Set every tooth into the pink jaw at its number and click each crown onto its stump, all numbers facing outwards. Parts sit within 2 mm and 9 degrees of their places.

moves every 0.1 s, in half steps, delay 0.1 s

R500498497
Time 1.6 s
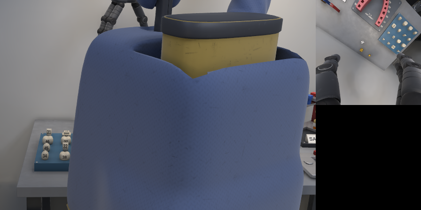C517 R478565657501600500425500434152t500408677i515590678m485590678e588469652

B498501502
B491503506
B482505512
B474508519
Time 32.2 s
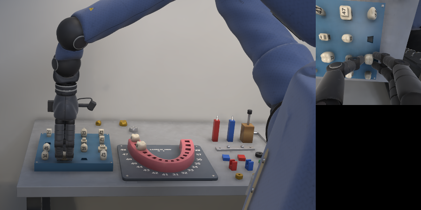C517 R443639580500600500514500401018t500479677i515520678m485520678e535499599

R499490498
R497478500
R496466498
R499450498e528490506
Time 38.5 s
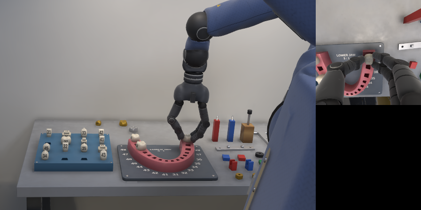C517 R534635621500600500600500504017t500480677i515520678m485519678e629501600

hold
Rt500503499i500498500m500496499
Rt500499500i500501500m500500501
R496496498t500498500i500502500m500501500
Rt500497500i500503500m500502500
R496484498t500499500i500501500m500501500
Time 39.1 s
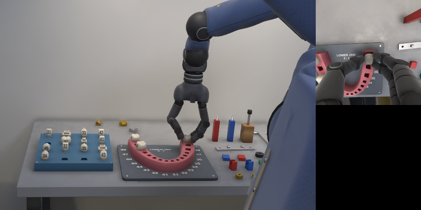C517 R533635621499600500600501504020t500478677i515522678m485521679e630501600

R496466498t500498500i500502500m500502500
R482454497502504499500t500493500i500505500m500507500
R454456493500512500500
R428470491499522498500t500495500
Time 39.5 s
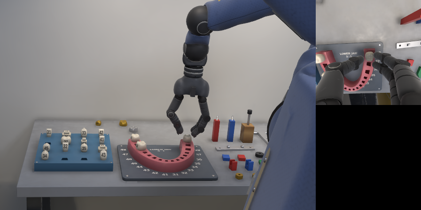C517 R531628621500600501600500502029t500473677i515525678m485525679e628498599

R416488491499532498500
R412498489500536500500e443538543
R412500489500536500500e443538541
R413500488498534501500e437524530
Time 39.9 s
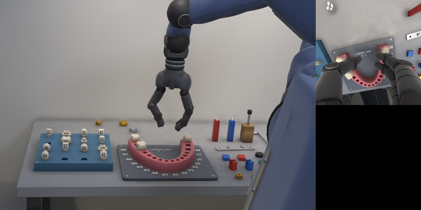C517 R514625619500600500598500479035t500470677i515527678m485528679e613502606

R414500489500534503500
R414498489501536502500e438516522
R414498489501536502500e435520521
R414500489498534501500
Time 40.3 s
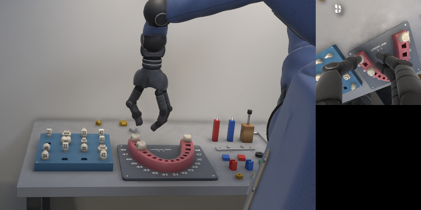C517 R497625617501600500589499454035t500470677i515528678m485528679e595502610

R413500490500534503500
R404498489500540503500
R393498485500544503500
R383500486500548500500
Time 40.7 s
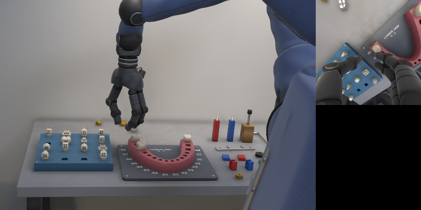C517 R478625615501600500573500432035t500470677i515528678m485528679e575499608

R373500486501554502500
R372500484500556503500
R381500485500558503500
R402508489500552503500
